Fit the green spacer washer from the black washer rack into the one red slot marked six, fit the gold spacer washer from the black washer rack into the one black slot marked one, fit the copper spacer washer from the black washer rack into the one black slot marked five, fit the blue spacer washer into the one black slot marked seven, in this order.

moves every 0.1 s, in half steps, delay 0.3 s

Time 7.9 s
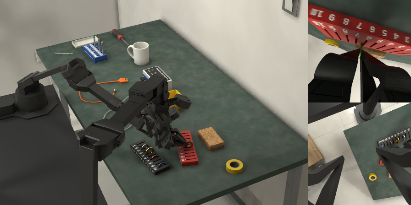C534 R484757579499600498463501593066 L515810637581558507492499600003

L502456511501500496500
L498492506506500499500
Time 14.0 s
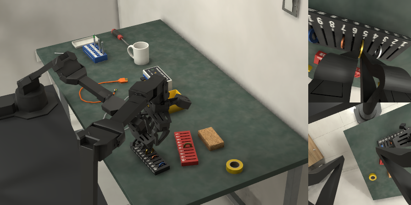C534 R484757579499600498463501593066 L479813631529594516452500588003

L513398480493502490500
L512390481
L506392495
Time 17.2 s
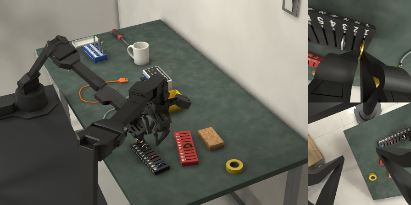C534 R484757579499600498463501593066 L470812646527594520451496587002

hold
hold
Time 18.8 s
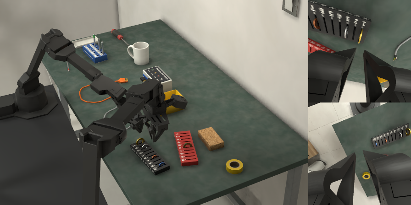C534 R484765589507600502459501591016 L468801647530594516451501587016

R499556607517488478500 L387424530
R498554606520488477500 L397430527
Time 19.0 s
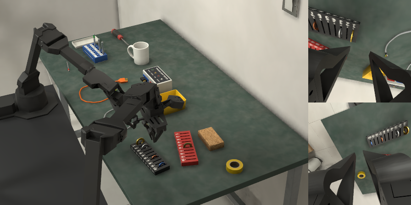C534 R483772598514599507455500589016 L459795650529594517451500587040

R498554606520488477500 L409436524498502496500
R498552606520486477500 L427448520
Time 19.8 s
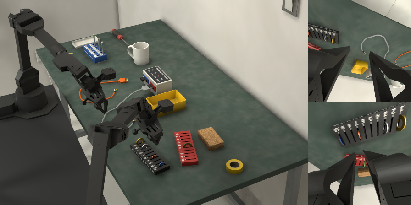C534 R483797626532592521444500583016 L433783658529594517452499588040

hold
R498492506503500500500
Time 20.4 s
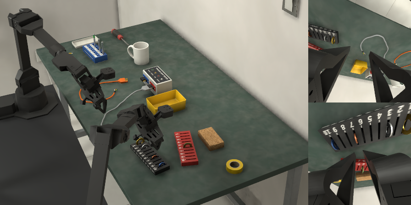C534 R483803628533592522443500582016 L432782658529594517452499588040

R496502505
R493516502
R490526500504498498500
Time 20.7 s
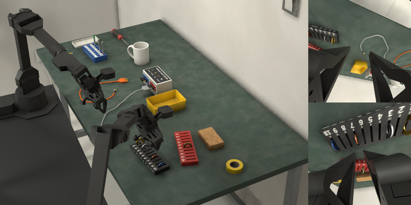C534 R483804627532592522444500583016 L432783658529594517452499588040

R486526502504496498500
R486520502
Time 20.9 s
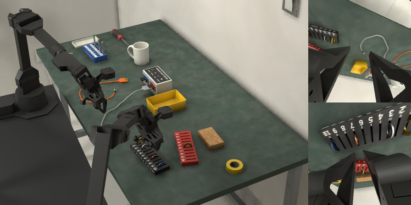C534 R483805627533592522443500582016 L432783658529594517452499588040

R486510505
R491504506504498498500
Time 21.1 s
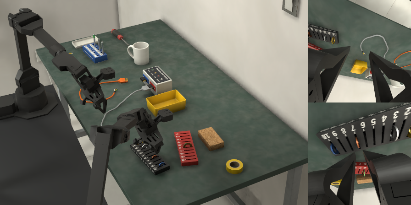C534 R483808627533592522443500582016 L432783658529594517452499588040

hold
hold
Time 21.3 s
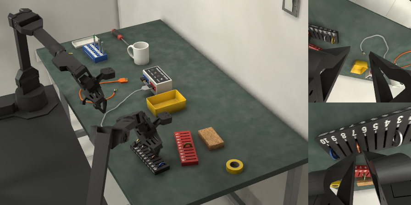C534 R482810626533592523442500582016 L432783658529594517452499588040

hold
R495488506504498498484
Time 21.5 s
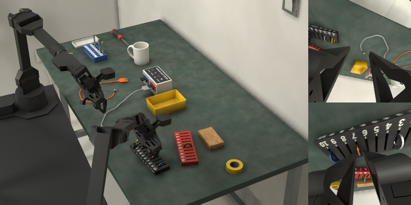C534 R481812626533592523442500582016 L432783658529594517452499588040

hold
hold
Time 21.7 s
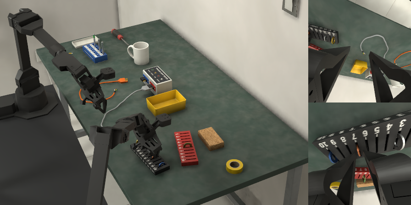C534 R481812626533592523442500582016 L432783658529594517452499588040

hold
R498482506
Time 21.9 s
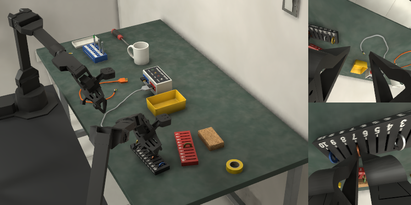C534 R481812626533591523442500581002 L432783658529594517452499588040

R499456512508500499500
R501430516511500498500
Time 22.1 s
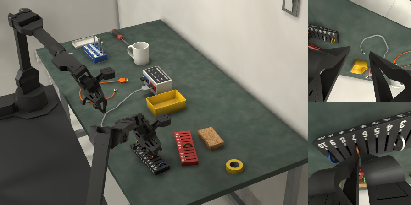C534 R481812626533591524442500581002 L432783658529594517452499588040

R501412518
R500400520
R496414529510500497500
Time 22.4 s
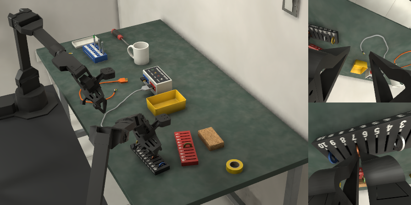C534 R481812626533591524442500581002 L432783658529594517452499588040

R488438536507500498500
R478456546507500498500
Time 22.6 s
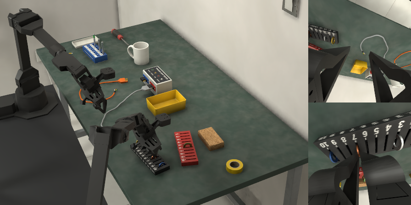C534 R481811626533592523442500581002 L432783658529594517452499588040

R470476550506500499500
R473492542
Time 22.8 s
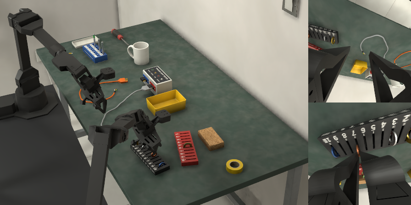C534 R481807627533592523442500582002 L432783658529594517452499588040

R483494532
hold
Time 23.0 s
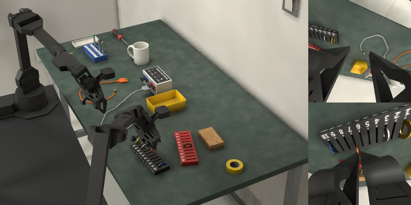C534 R480804629534591524443500582002 L432783658529594517452499588040

R499484514
hold
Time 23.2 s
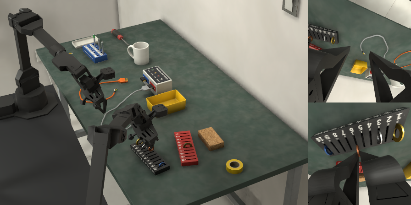C534 R478805632533591523443500582002 L432783658529594517452499588040

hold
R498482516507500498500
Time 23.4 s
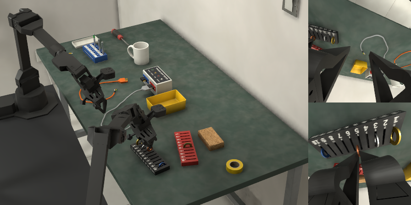C534 R477806633533591523442500582002 L432783658529594517452499588040

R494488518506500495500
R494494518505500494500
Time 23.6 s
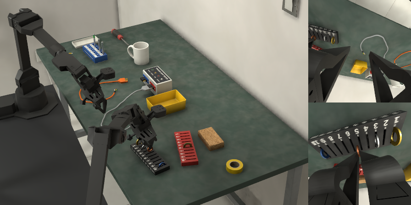C534 R477806633533591523443500582002 L432783658529594517452499588040

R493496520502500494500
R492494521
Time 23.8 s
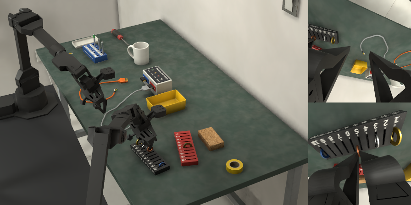C534 R477806633533591523443500582002 L432783658529594517452499588040

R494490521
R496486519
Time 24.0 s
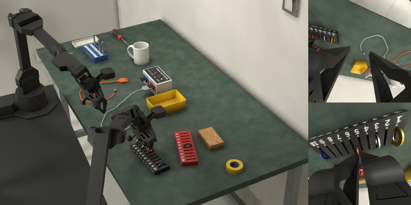C534 R477808633535591522443501582002 L432783658529594517452499588040

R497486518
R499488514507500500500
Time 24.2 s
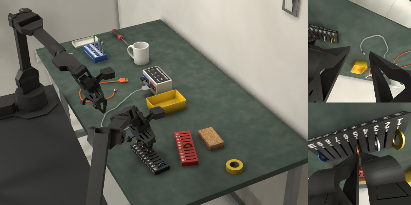C534 R476809634535591522443503582002 L432783658529594517452499588040

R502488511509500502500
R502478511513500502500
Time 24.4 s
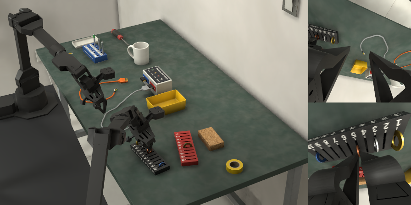C534 R476810634536591521443503582002 L432783658529594517452499588040

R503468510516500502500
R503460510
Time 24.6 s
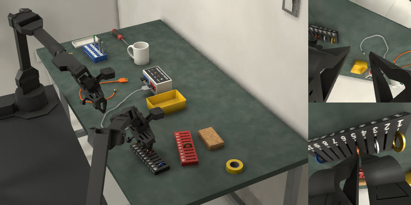C534 R476810634536591521443503582002 L432783658529594517452499588040

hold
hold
